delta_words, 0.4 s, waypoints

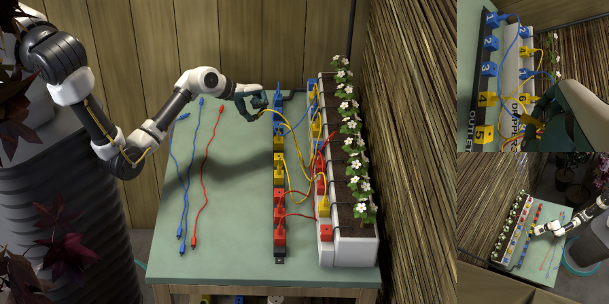R 59 1069 1401, 50 81 -30, 63 -11 77, 1, tips 19 34 106, 19 56 107, 7 45 62, -10 43 55, -22 42 50. Base. Camera 1242, -2 65 76, 100 4 0

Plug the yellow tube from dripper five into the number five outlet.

R right 41 down 50 near 34 tipnear 19 ccw 5 tipright 19 close 1t502517489i503485490m500500500r500500500l501500500 B500500500
